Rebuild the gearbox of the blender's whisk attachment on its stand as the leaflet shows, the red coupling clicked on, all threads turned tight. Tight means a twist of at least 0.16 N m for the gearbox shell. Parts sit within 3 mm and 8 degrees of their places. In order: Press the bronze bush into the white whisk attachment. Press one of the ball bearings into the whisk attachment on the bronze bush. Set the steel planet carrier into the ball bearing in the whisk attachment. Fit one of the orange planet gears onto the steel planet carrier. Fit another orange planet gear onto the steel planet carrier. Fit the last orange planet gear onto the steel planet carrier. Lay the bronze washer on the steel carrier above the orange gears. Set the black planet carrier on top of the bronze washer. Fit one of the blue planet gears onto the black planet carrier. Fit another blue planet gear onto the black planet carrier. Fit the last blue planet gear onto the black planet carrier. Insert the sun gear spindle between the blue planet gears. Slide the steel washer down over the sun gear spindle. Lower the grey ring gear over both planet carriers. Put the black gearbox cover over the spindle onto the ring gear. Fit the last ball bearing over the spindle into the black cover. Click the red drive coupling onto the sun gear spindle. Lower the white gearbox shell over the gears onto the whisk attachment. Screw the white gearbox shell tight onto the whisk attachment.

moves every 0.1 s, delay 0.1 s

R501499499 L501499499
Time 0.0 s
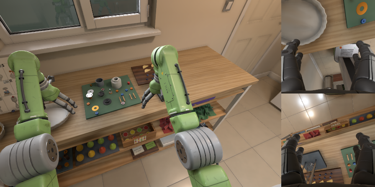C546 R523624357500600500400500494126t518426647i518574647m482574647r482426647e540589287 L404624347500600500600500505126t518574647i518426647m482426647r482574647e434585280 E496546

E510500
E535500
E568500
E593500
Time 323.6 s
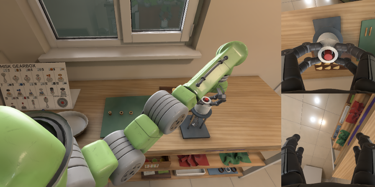C546 R646629276500600500463500593126t518426647i518574647m482574647r482426647e585593238 L578618353500600500401500511024t518520630i518480630m482477630r482522630e518575307 E528546

L498503500500522500500
L498503500500535500500
L498503500500546500500
L498503500500551500500
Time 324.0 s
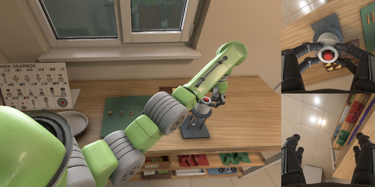C546 R647629276500600500463500593126t518426647i518574647m482574647r482426647e585593239 L578618353500600500412500547024t518520630i518480630m482477630r482522630e519576307 E528546

L498503499500552500500e501507502
L498503499500552500500
L498503499500551500500e501503501
L498503499500552500500e501502500
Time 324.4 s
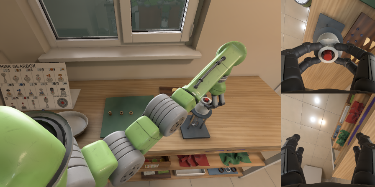C546 R647629276500600500463500593126t518426647i518574647m482574647r482426647e585593238 L578619353500600500469500595024t518520630i518480630m482477630r482522630e519579308 E528546

L498503499500552500500e501503500
L498503498500552500500e501503500
L498503498500551500500e501502500
L498503498500543500500
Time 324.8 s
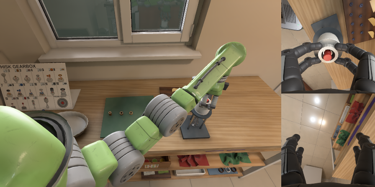C546 R646630276500600500463500593126t518426647i518574647m482574647r482426647e584594238 L577619353500600500543500590024t518520630i518480630m482477630r482522630e519579307 E528546

L498503498500531500500e502503501
Re501501501 L498503498499524500500e500499501
L498503498499522500500
L497503498500522500500
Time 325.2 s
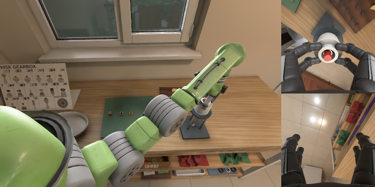C546 R646630276500600500463500593126t518426647i518574647m482574647r482426647e584594238 L578620353500600500578500563024t518521630i518480630m482477630r482523630e519580307 E528546

L497503498500522500500
L498503498500516501500
hold
hold
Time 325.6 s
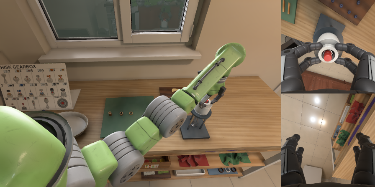C546 R646630276500600500463500593126t518426647i518574647m482574647r482426647e584594238 L577620353500600501591500542024t518521630i518481630m482478630r482523630e519581307 E528546

L497503498499506500500
L497503498499510500500
L497503498500510500500
L497503498500509500500
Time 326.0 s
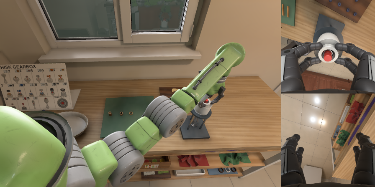C546 R646630276500600500463500593126t518426647i518574647m482574647r482426647e584594238 L577620353501600500595499533024t518521630i518481630m482478630r482523630e519582308 E528546

L497503498500506501500m500510496
hold
hold
L497503498499505500500
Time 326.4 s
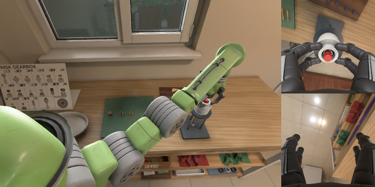C546 R646630276500600500463500593126t518426647i518574647m482574647r482426647e584594238 L577620353500600501596500528024t518521630i518481630m482478630r482523630e519582308 E528546

L497503498499509500500
L497503498500509500500
L497503498500508500500
L497503498500506501500
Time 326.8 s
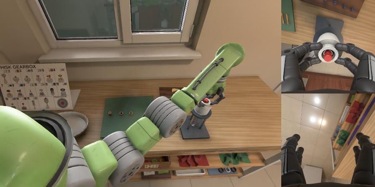C546 R646630276500600500463500593126t518426647i518574647m482574647r482426647e584594238 L577620353501600500598499518024t518521630i518481630m482478630r482523630e519582308 E528546

hold
hold
L497503498499505500500
L497503498499509500500
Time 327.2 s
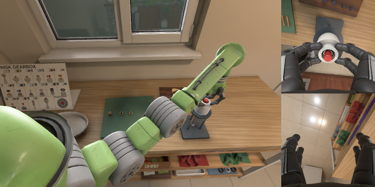C546 R646630276500600500463500593126t518426647i518574647m482574647r482426647e584594238 L577620353500600500599500514024t518521630i518481630m482478630r482523630e519582308 E528546

L497503498500509500500
L497503498500508500500
hold
L497503498500503501500
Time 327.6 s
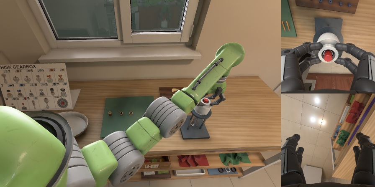C546 R646630276500600500463500593126t518426647i518574647m482574647r482426647e584594238 L577620353501600500600499505024t518521630i518481630m482478630r482523630e519583308 E528546

hold
hold
L497503498500505500500
L497503498500508500500
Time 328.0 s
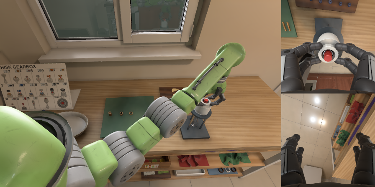C546 R646630276500600500463500593126t518426647i518574647m482574647r482426647e584594238 L577620353500600501600500502024t518521630i518481630m482478630r482523630e519583308 E528546

L497503498499509500500
L497503498499509500500
hold
hold
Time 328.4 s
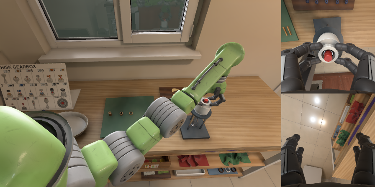C546 R646630276500600500463500593126t518426647i518574647m482574647r482426647e584594238 L577620353501600500600499492024t518521630i518481630m482478630r482523630e519583308 E528546

L498499499500500500500
hold
hold
hold
L498499499500500500500
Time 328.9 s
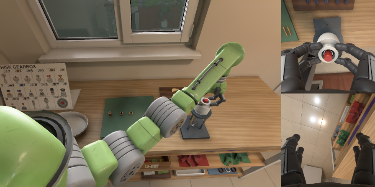C546 R646630276500600500463500593126t518426647i518574647m482574647r482426647e584594238 L578620353500600500600500493025t518521630i518481630m482477630r482523630e520583308 E528546

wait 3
Li500511495
Lt500497498i500506497m500505498r500494497
Lt500501500i500501500m500500501r500500501
Li500499500m500499500r500501500
Lt500502500i500498500m500498500r500502500
Lt500503500i500497500m500497500r500503500
Lt500504500i500496500m500496500r500504500
hold
hold
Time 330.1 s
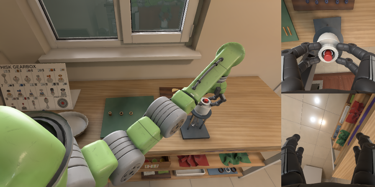C546 R646630276500600500463500593126t518426647i518574647m482574647r482426647e584594238 L578620353500600500600500493033t518526630i518476630m482473630r482527630e520583308 E528546

hold
hold
L498500499500493500500
L497502498500481500500
L497502498500466500500
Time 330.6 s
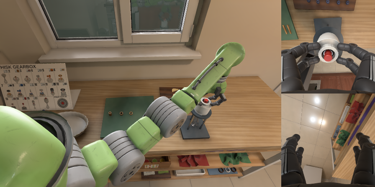C546 R646630276500600500463500593126t518426647i518574647m482574647r482426647e584594238 L577620353500600500600500506033t518526630i518476630m482473630r482527630e519583308 E528546

L497502498500455500500
L498501499500449500500
L498501499500447501500
L498501499500447501500i500499501
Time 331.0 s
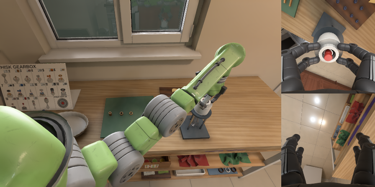C546 R646630276500600500463500593126t518426647i518574647m482574647r482426647e585594238 L577620353500600500570500571034t518526630i518476630m482473630r482527630e518578307 E528546

L498501499500447500500e500495500
L498501500500447500500m500499501e500500501
L498501500500447500500e501500501
L499501500500447500500r500501501e501501501
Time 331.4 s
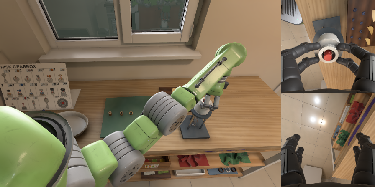C546 R646630276500600500463500593126t518426647i518574647m482574647r482426647e585594238 L577620353500600500508500600034t518526630i518476630m482472630r482527630e518576307 E528546

L499502499500447500500e501501501
L499502500500447500500e501501501
L499502500500447500500m500500501e501501502
L498502500500447500500i500499501e501502502
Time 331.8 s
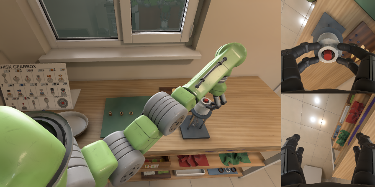C546 R647630276500600500463500593126t518426647i518574647m482574647r482426647e585594239 L578619353500600500426500568034t518526630i518476630m482472630r482527630e518576307 E528546

L498503500500448500500i500498501m500501501e501502502
L498503500500447500500e501502502
L498503501499447500500e501501502
L498504501499447500500e501501502
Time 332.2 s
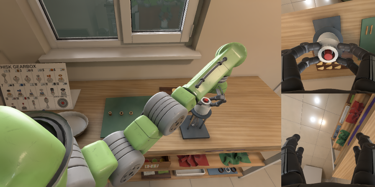C546 R647630276500600500463500593126t518426647i518574647m482574647r482426647e585594239 L578619353500600501400500505034t518526630i518476630m482472630r482527630e518576307 E528546

L497505501500447500500t500499500e501503501
L497505500500461501500r500502501e501503501
L497505500499482501500e501502502
hold
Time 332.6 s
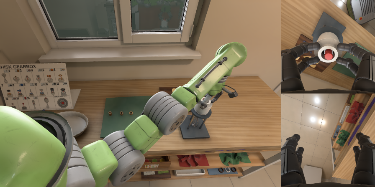C546 R646630277500600500463500593126t518426647i518574647m482574647r482426647e585594239 L578619353500600501417500444034t518525630i518476630m482473630r482527630e518576307 E528546

Lr500502502
Lt500500501
Lt500496501i500504501m500505501r500496501
hold
Lt500496500i500505500r500495500
Li500501500m500500501r500495500
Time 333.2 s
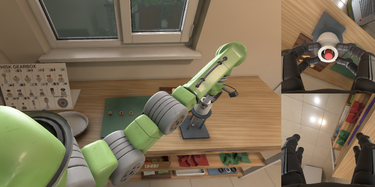C546 R646630276500600500463500593126t518426647i518574647m482574647r482426647e585594239 L578619353500600500418500443028t518522631i518478631m482475631r482524630e518576307 E528546

Lt500502500i500499500m500499500r500495500
Lt500501499i500503499m500503499r500498499
Lt500498498i500509497m500509497r500494497
Lt500494497i500513495m500513495r500489495
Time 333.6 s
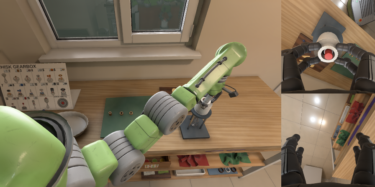C546 R646630276500600500463500593126t518426647i518574647m482574647r482426647e585594239 L578619353500600500418500443029t518523630i518478630m482476630r482522630e518576307 E528546

L497504500500506500500t500494498i500514495m500511496
L497504500500514500500i500513495r500488495
L497504500500523500500
L497504500500531501500
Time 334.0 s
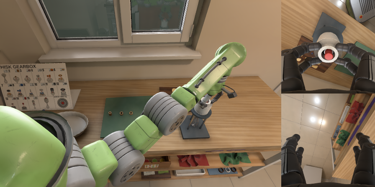C546 R646630276500600500463500593126t518426647i518574647m482574647r482426647e584594239 L578619353501600500409501459028t518522629i518478630m482479629r482522629e518577307 E528546

L497504499500532501500
L497504499500528500500
L497504499500527500500
L497504499500526501500
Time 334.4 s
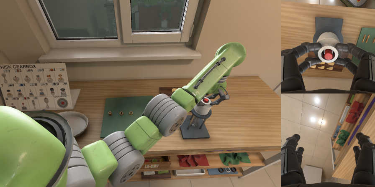C546 R646630276500600500463500593126t518426647i518574647m482574647r482426647e584594238 L578619353501600500400501502028t518522629i518478630m482479629r482522629e519579307 E528546

L497504499500526501500e501502501
L497504499500526501500e501501501
L497504499500526500500e501503501
L497504499500526500500e501503501
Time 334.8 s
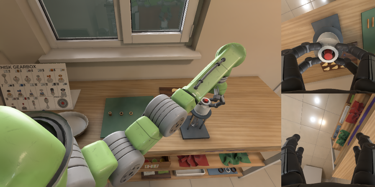C546 R646630276500600500463500593126t518426647i518574647m482574647r482426647e584594238 L578620353500600500408500539027t518522629i518478630m482479629r482522629e519580308 E528546

L497504499500526501500e501502501
L497504499500526501500e501503501
L497503499500526500500e501503500
L497503499500526500500
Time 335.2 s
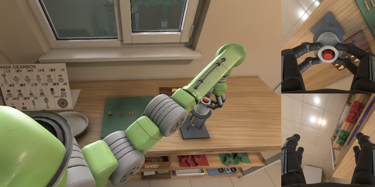C546 R646630276500600500463500593126t518426647i518574647m482574647r482426647e584594238 L578620353500600500430500571027t518522629i518479630m482479629r482522629e519579308 E528546

L497503499500526500500
L497503499500526500500e501502500
L497503499500526500500
L497503499500526500500
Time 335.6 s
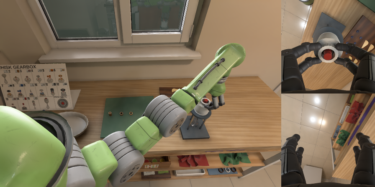C546 R646631276500600500463500593126t518426647i518574647m482574647r482426647e584595238 L578621353500600500457500590027t518522629i518479630m482479629r482522629e519581308 E528546

L497503499500526500500
L497503499500526500500
L497503499500525500500
L497503499500526500500
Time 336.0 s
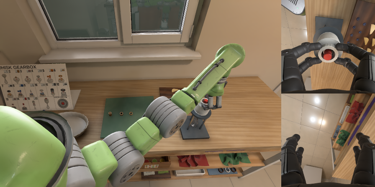C546 R646631276500600500463500593126t518426647i518574647m482574647r482426647e584595238 L578621353500600500498500600027t518522629i518479630m482479629r482522630e519582308 E528546

L497503499500526500500
L497503499500526500500
L497503499500526500500
L497503499500526500500
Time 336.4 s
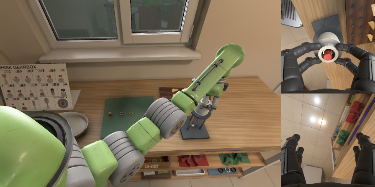C546 R646631276500600500463500593126t518426647i518574647m482574647r482426647e584595238 L578621353500600500532500595027t518522630i518479630m482479629r482522630e520584308 E528546

L497503499500526500500
L497503499500526500500
L497503500500526500500
L497503500499526501500
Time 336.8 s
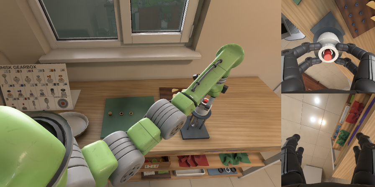C546 R646631276500600500463500593126t518426647i518574647m482574647r482426647e584595238 L578621353500600501565499576027t518522630i518479630m482479629r482522630e520586308 E528546

L497503500499526501500
L497503499500526500500
L496503499500526500500
L497503500500525500500
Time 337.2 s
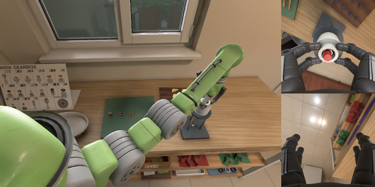C546 R646631276500600500463500593126t518426647i518574647m482574647r482426647e584595238 L578621353500600500589500546027t518522630i518479630m482479629r482522630e520586309 E528546

L497503500500519500500
hold
hold
L497503499499502500500
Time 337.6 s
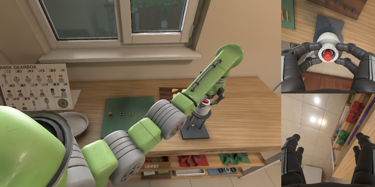C546 R646631276500600500463500593126t518426647i518574647m482574647r482426647e584595238 L578621353500600501596500526027t518522630i518479630m482479629r482522630e520587309 E528546

L497503499499505500500
L497503499500508501500
L497503499500510501500e500499500
L497503499500509500500
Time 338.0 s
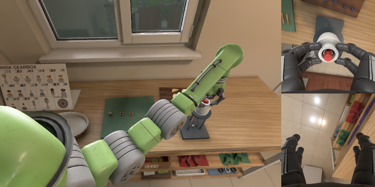C546 R646631276500600500463500593126t518426647i518574647m482574647r482426647e584595238 L578621353500600500599500516027t518522630i518479630m482479629r482522630e520586309 E528546

L497503499500505500500
hold
hold
L497503500499504500500
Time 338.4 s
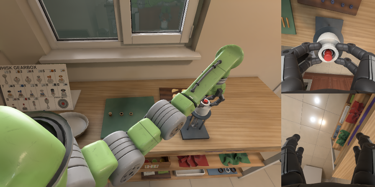C546 R646632276500600500463500593126t518426647i518574647m482574647r482426647e584595238 L578621353500600501599500512027t518522630i518479630m482479629r482522630e520587309 E528546

L497503500499508500500
L497503499500509500500
L497503499500508501500
hold
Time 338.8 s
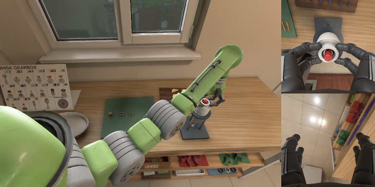C546 R646632276500600500463500593126t518426647i518574647m482574647r482426647e584595238 L578621353500600500600500501027t518522630i518479630m482479629r482522630e520587309 E528546

hold
L497502499500505500500
L497502500500508500500
L497502500500508500500
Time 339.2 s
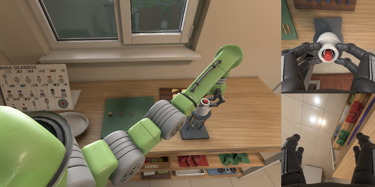C546 R646632276500600500463500593126t518426647i518574647m482574647r482426647e584595238 L578621353500600500600500495027t518522630i518479630m482479629r482522630e520587309 E528546

L497502500500508500500
Le499492500
Le499492500
Le499492500
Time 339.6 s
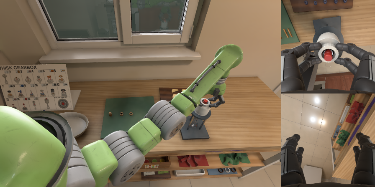C546 R646632276500600500463500593126t518426647i518574647m482574647r482426647e584595238 L578621353500600501599500488027t518522630i518479630m482479629r482522630e520587309 E528546

Le499492500
Le499492500
Le499492500
L497502499499501501500
L497502499499504501500
L497502499500508500500
L497502499500509500500
L497502500500507500500
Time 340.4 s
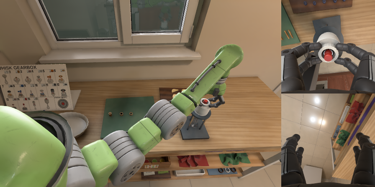C546 R646632276500600500463500593126t518426647i518574647m482574647r482426647e584595238 L577621353500600500598500481027t518522630i518479630m482479629r482522630e520587309 E528546

L497502500500504500500
hold
hold
L498499500500500500500
Lt500493496i500512495r500488495
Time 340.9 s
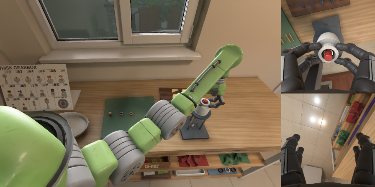C546 R646632276500600500463500593126t518426647i518574647m482574647r482426647e584595238 L578621353500600500597500476027t518522630i518479630m482479629r482522630e520587309 E528546

hold
hold
L498499499
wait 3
Lt500495498i500509497m500507497r500491497
Lt500499499i500503499m500502499r500497499
Lt500501500i500499500m500499500r500501500
Lt500502500m500498500
Lt500503500i500497500m500498500r500502500
Lt500503500i500497500m500497500r500503500
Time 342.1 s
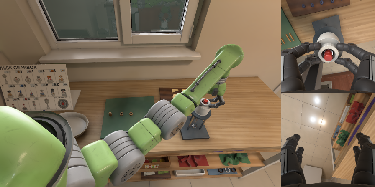C546 R646632276500600500463500593126t518426647i518574647m482574647r482426647e584595238 L578621353500600500597500476030t518524630i518478630m482478630r482523630e520587309 E528546

Li500497500r500503500
hold
hold
hold
L498500499500497500500
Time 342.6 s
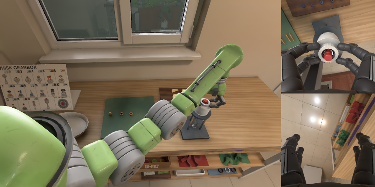C546 R646632276500600500463500593126t518426647i518574647m482574647r482426647e584595238 L578621353500600500597500476035t518526630i518475630m482476630r482526630e520587309 E528546

L497501499500486500500
L497502499500473500500
L497501499499460500500
L498501499500451500500
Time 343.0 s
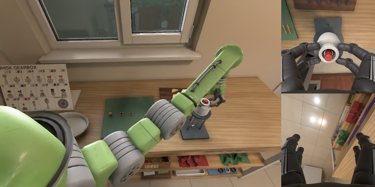C546 R646632276500600500463500593126t518426647i518574647m482574647r482426647e584595238 L577621353500600500599500514035t518526630i518476629m482476629r482526629e520585308 E528546

L498500499500448500500i500499501m500499500
L498500499500447500500r500501501
L498500499500447500500
L498500499500448500500i500498501
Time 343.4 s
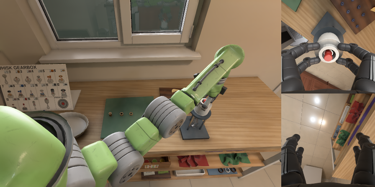C546 R646632276500600500463500593126t518426647i518574647m482574647r482426647e584595238 L577621353500600500566500575035t518526630i518476630m482475629r482526630e519582307 E528546

L499500499500448500500
L499500499500448500500e500492500
L498500499500448500500e501499501
L498500500500447500500e501501502
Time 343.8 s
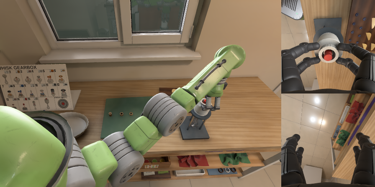C546 R646632276500600500463500593126t518426647i518574647m482574647r482426647e584596238 L577621353500600500493500600035t518526630i518475630m482475629r482526630e518577307 E528546

L499500500500448500500r500502501e501500502
L499501500500448500500e501501501
L498501499500447500500e501502501
L498501499500447500500e500501501
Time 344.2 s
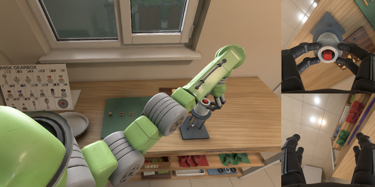C546 R646631276500600500463500593126t518426647i518574647m482574647r482426647e584595238 L578621353500600500418500557035t518526630i518475630m482475629r482526630e518577307 E528546

L498502500500448499500i500498502e500501501
L498502500500448499500e501502501
L498503500500447500500e501502502
L498503500500452500500e501501502
